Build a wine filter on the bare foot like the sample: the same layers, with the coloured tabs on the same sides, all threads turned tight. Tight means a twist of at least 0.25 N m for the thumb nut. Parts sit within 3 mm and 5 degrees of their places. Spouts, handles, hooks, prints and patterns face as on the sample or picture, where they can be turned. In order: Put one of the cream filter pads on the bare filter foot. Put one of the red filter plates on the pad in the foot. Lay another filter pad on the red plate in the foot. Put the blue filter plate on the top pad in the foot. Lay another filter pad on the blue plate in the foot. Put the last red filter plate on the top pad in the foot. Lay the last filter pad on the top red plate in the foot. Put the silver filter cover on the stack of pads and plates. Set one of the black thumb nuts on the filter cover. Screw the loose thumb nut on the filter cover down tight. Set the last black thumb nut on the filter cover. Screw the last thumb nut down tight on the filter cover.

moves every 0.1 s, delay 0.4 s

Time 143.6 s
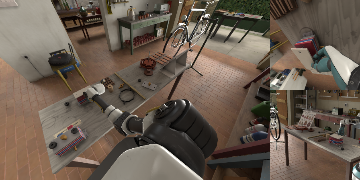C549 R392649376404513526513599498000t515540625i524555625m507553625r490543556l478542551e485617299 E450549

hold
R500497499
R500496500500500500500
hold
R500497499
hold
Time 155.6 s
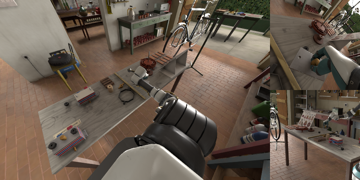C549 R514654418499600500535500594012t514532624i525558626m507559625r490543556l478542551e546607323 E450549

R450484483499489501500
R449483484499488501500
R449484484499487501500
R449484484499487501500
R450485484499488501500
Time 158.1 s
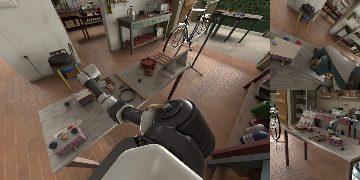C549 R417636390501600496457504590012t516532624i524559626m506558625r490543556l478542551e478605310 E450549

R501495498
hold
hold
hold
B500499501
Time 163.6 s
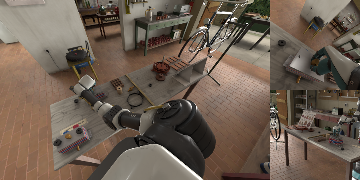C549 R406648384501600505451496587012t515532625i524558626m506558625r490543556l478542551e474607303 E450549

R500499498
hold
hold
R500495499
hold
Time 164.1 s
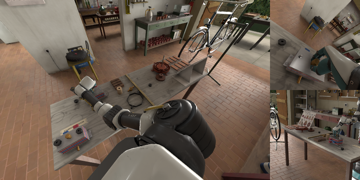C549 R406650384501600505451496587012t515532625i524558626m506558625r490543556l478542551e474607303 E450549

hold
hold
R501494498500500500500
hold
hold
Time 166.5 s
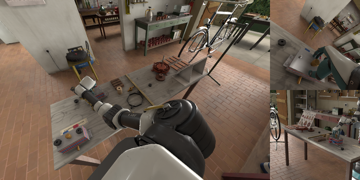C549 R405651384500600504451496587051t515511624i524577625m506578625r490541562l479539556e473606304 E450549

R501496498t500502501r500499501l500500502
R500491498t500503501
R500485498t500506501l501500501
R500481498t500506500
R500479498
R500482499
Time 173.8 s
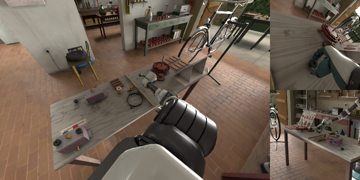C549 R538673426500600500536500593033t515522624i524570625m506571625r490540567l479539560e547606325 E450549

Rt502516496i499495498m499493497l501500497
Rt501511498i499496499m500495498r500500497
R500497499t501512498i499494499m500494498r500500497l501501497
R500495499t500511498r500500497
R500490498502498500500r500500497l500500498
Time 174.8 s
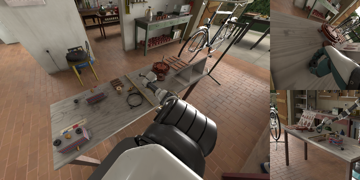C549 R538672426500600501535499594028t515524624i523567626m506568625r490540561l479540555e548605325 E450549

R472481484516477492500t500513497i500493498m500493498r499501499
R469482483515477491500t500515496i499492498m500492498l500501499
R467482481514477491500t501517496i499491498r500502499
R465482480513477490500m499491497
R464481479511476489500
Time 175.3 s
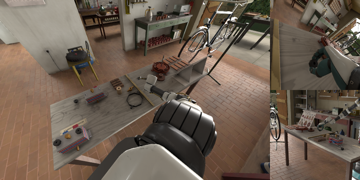C549 R533664424504598519516481597028t515524624i523567626m506568625r490541557l479541552e563603318 E450549

R464480480508476488500
R463480480504475487500
R463480480500475487500t501515496i499493498m500492497
R464480481497476486500t500512497i499495498m500494498r499501500
R465480482494476486500i499494498
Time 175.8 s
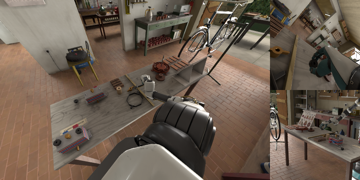C549 R517654416507589545472459587027t515525624i524567626m506567625r490543556l478542551e570602312 E450549

R465481483491476487500
R466482484489476487500t501514497
R467483484488477488500t501516496i499493498m500493497
R467483484487477488500t501517495i499492498m500492497
R468485485486480490500
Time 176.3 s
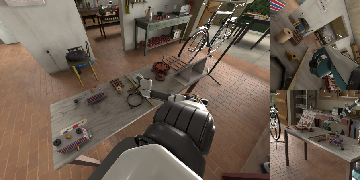C549 R502646407507587549436467569028t515524624i524567625m506567625r490543556l478542551e572597315 E450549

R470486486486483492500t501517496
R475488488488488494500
R480490490491492496500
R488493494495496497500t501511498i499495499m500494499
R495496497498498499500
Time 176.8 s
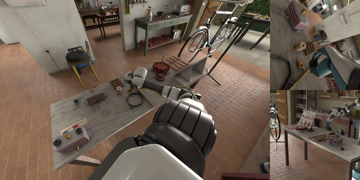C549 R485638399510594534409495541027t515525624i524567625m506567625r490543556l478542551e564596323 E450549

Ri499494499m500494498
Rt500512497
hold
hold
hold
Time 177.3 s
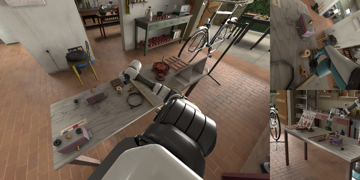C549 R478635395513597523404506529028t515524624i524567625m506568626r490543556l478542551e553602326 E450549

B506504505
B516512513
B528521522
B536527528
B542532533
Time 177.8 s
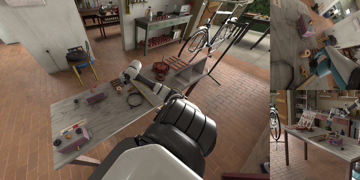C549 R478635395512597523404505528028t515524624i523567626m506568625r490543556l478542551e553602326 E450549

B543533534
B540531532
B534525526
B524518519
B512509510
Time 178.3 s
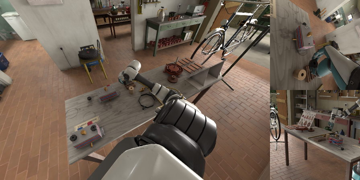C549 R477635395512597522404505529028t515524624i523567626m506568625r490543556l478542551e555603325 E450549

hold
hold
hold
hold
hold
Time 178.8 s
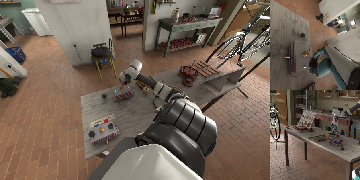C549 R480635395513597523404506529028t515524624i523567626m506568625r490543556l478542551e557601326 E450549

hold
hold
hold
hold
hold
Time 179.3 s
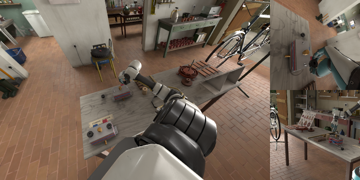C549 R477635395512597523404505529028t515524624i523567626m506568625r490543556l478542551e553602326 E450549

hold
R493497496505497500500
R486495493510493499500
R478493489513486499500
R474491489512480498500
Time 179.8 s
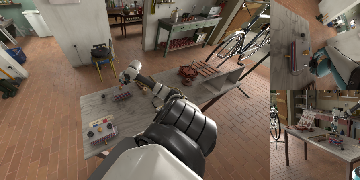C549 R478635395512597523404505529028t515524624i523567626m506568625r490543556l478542551e553602326 E450549

R472492490510475498500
R473495492506473498500
R474499493501472498500
R475501493496472497500
R478504492491474496500
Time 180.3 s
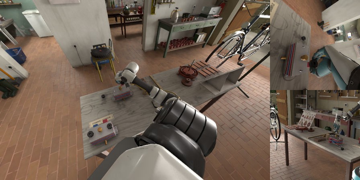C549 R470633393507592539401504510028t515524624i523567626m506568625r490543556l478542551e549607323 E450549

R479505492487475495500t500514497i499493498m500493498
R483507492483477494500t501515496
R486508492482479494500t501517496i499492498m500492497
R490510493482482494500
R493511495484486495500
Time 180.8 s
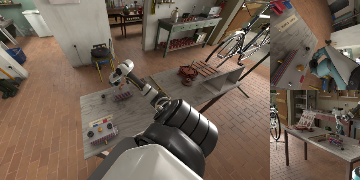C549 R458634389495593536406507467028t515524624i523567626m506568625r490543556l478542551e535609326 E450549

R496511496486490496500
R498510497489494497500t501514497i499493498m499493498
Rt500511497i499494498m499494498
R500501498498499499500
R501498498500500499500m500494498
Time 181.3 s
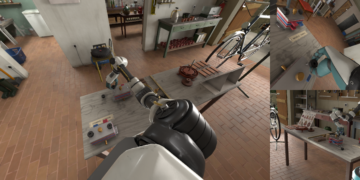C549 R453639386496600507421501439027t515525624i524567625m507567625r490543556l478542551e513603332 E450549

Ri499495499
hold
R500499498501500500500
R500501498502500500500
R500503497
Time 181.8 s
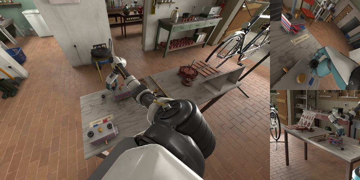C549 R452642385498600499424498435028t515524624i523566625m506567625r490543556l478542551e506599334 E450549

R501503498502501500500
R501504498
R501504498
R500504498
R500504498
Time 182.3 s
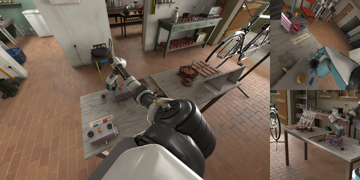C549 R452643385499600501423499436028t515524624i523567625m506567625r490543556l478542551e507600333 E450549

R500504499
R500504499
R500503498
R500503498
R500503498
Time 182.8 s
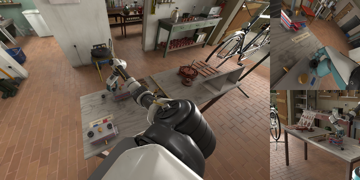C549 R452646385499600502423500436028t515524624i523567625m506567625r490543556l478542551e507601333 E450549

Rt501514497i500494498
R500498498t501516496i499492498m500492497
hold
hold
Ri499493498
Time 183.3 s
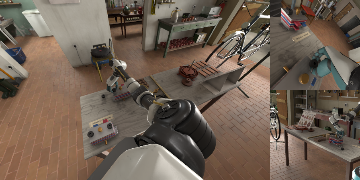C549 R452648385499600502423500436028t515524624i523567625m506567625r490543556l478542551e506601333 E450549

hold
hold
R500498499500521500500t501513497i499495499m500494498
R499498499501542500500t501514497
R499499498501557500500t501515497i499494499m500493498
R499499498500559500500t501517496i499492498m500492497
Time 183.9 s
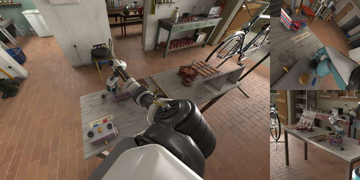C549 R452647385499600502423500436027t515524624i523566625m506567625r490543556l478542551e506601332 E450549

R498499498500559500500t501519496i499491498m500491497
R497499499500558500500t502520495
R497499499501559500500m499490497
R498499500501560501500
R498499500501560500500
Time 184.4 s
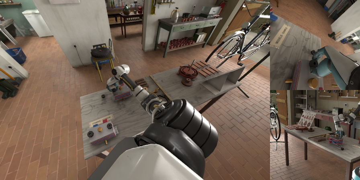C549 R452647385501600502400501502027t514525624i523566625m507568625r490543556l478542551e521611325 E450549

R498499500501559500500
R498499501500559499500
R498499501500560499500
R499499501500560499500
R499499501501559499500
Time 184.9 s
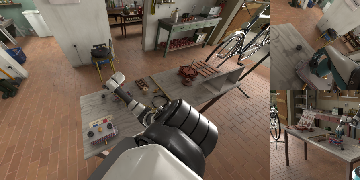C549 R451647386502600501443500582027t514525624i523566625m506567625r490543556l478542551e516622309 E450549

R499499501501560499500t504520494i499492497m500490496
R500499501500560499500
R500499501500560499500
R500498501500559499500t504515496i499494498m500492497
R500498500500553499500t501505499i500498499m500497499
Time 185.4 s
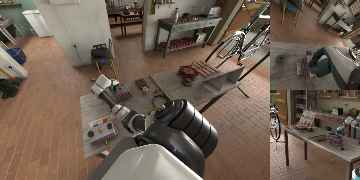C549 R452648386501600499525501597027t513525624i523566625m506567625r490543556l478542551e494620303 E450549

R500498500500546500500t500499500i500501500m500501500
R501498500500539500500t500496500i500503500m500502500
Rt501495500i500504500m500504500
R500498498500504500500t503495501i500506501m500504500r500498503l500498504
R499498497500482500500t502498501m500504500r500499503l500499503
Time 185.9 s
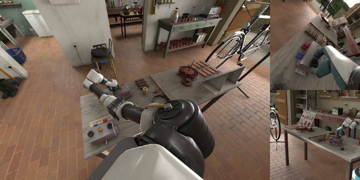C549 R452648387501600498592500538028t513525624i523566625m506568625r490543556l478542551e477603314 E450549

R499497496500466500500m500502500r500498506l501498505
R500498496501454500500t501501500m501500500r500499503l501500503
R500498497501447500500m500499500r500500502l500500503
R501499498501442500500r500500502l500500502
R501499499501439500500
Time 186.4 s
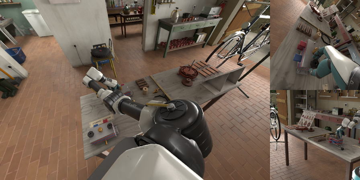C549 R452648387500600498598500519040t514519625i523573626m506575625r490542559l478540554e473595318 E450549

R501498498501437501500r500500502l501500501
R501497498501437501500r500500502l501500501
R500497497500437501500
R500498498500437501500l500499501
R500498499500437501500r500499501
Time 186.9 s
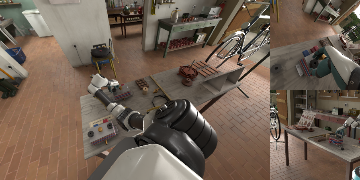C549 R452648386501600499556500583039t515519625i523574626m506574625r490541563l478540558e488616305 E450549

R500498499500438501500
R500498499500439500500
R500498499499439500500
R500498499499440500500
R500498499499441501500
